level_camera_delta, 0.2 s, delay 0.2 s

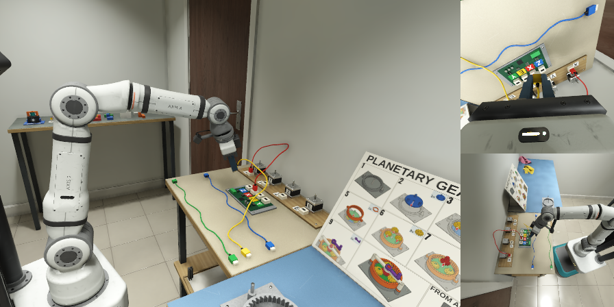R 27 364 866, 28 92 28, -17 -24 96, 17. Camera 495, 1 35 94, 100 -4 0

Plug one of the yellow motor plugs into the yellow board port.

R570554477488470457483
